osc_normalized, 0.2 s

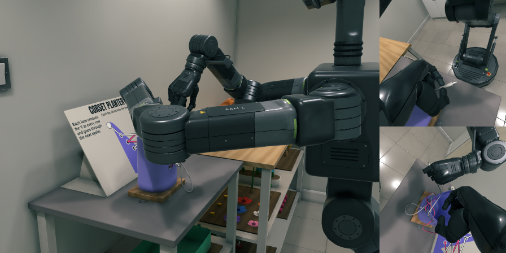R 466 -42 256, 14 -21 -97, 18 97 -19, 6, tips 18 32 106, 18 63 108, 6 43 74, -10 41 66, -22 39 60. L 425 120 147, -9 18 -98, 63 77 8, 0, tips 18 -36 106, 19 -53 108, 7 -45 62, -10 -42 56, -22 -41 51. Base. Camera 13 965 500, 39 -89 -25, -92 -40 1

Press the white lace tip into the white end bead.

[0.134, -0.019, 0.089, 0.019, 0.207, 0.036, 0.88, 0.000, 0.000, 0.000, 0.000, 0.000, 0.000, 0.000, 0.000, 0.000, 0.000, 0.000, 0.000, 0.000, 0.000, 0.000, -0.145, 0.173, -0.054, -0.059, -0.086, -0.082, 1.00, 0.000, 0.000, 0.000, 0.000, 0.000, 0.000, 0.000, 0.000, 0.000, 0.000, 0.000, 0.000, 0.000, 0.000, 0.000, 0.000, 0.000, 0.000]
